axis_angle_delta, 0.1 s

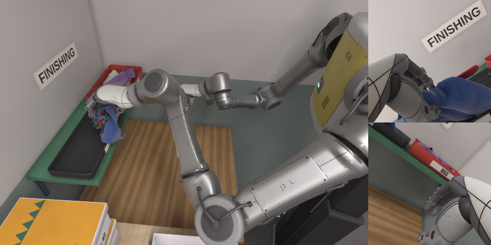R 622 -81 295, 34 -2 -94, 94 2 34, 39, tips 14 23 134, 25 78 135, 7 79 135, -11 79 131. L 745 246 464, 44 3 -90, -87 -20 -44, 23, tips 15 -29 134, 24 -69 136, 7 -68 135, -12 -66 132. Base. Camera 363 647 885, 22 -71 -66, -94 -33 4

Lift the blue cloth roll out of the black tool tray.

right position: 0.0 -0.1 0.0; gripper: 4.0; thumb: 0.0 0.0 0.0
left position: -0.1 -0.1 0.0; rotation: -0.46 0.82 -0.35 0.2; gripper: 0.9; thumb: 0.1 -1.1 -0.3; index: 0.0 0.6 -0.2; middle: 0.0 0.1 -0.1; ring: 0.0 0.2 -0.1
